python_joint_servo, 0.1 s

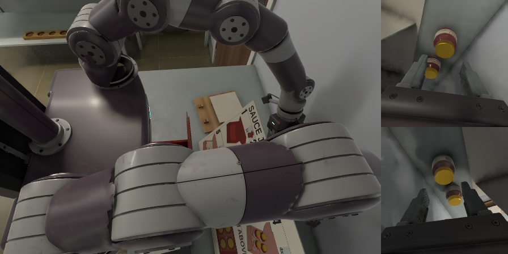R joints -2 62 10 73 33 36 -105, 562 -99 118, 5 32 -94, -99 17 0, 62. L joints -10 55 30 53 29 37 -89, 567 29 115, 7 -32 -95, 97 24 -1, 62. Torso joints 835. Base. Camera 230 -227 734, 5 48 -87, 100 -10 1
right.servo_j([-0.036, 1.079, 0.171, 1.269, 0.575, 0.632, -1.831])
right.gripper.move(0.062)
left.servo_j([-0.180, 0.961, 0.530, 0.928, 0.512, 0.654, -1.550])
left.gripper.move(0.062)
torso.move(0.835)
base.move(0.000, 0.000, 0.000)

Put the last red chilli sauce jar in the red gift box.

right.servo_j([-0.043, 1.102, 0.172, 1.251, 0.580, 0.626, -1.831])
left.servo_j([-0.185, 0.982, 0.530, 0.915, 0.517, 0.645, -1.552])
